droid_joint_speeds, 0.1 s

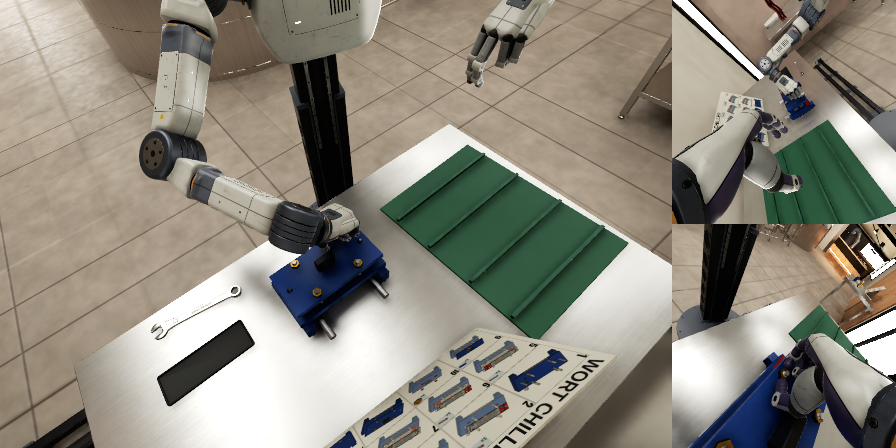R joints 45 30 -55 82 89 -92 -88, 475 -115 83, 0 0 -100, -63 78 0, 8, tips 17 31 107, 18 63 108, 7 44 74, -10 40 66, -21 39 60. L joints 106 83 -95 129 114 -64 -25, 388 243 347, 0 0 -100, -37 93 0, 70, tips 15 -5 125, 24 -89 125, 6 -89 125, -10 -40 66, -22 -40 59. Torso joints 839. Base. Camera 898 -171 745, -57 9 -82, 29 95 -10

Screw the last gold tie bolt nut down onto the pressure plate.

[-0.14, 0.12, 0.12, 0.19, -0.06, 0.26, 0.45, 0.96, 0.000, 0.000, 0.000, 0.001, -0.014, 0.001, 0.000, 0.000, 0.000, 0.000, 0.000, 0.000, 0.000, 0.000, 0.000, 0.00, 0.00, 0.00, 0.00, 0.00, 0.00, 0.00, 0.27, 0.000, 0.000, 0.000, 0.000, 0.000, 0.000, 0.000, 0.000, 0.000, 0.000, 0.000, 0.000, 0.000, 0.000, 0.000, 0.000, 0.000, 0.000, 0.00]
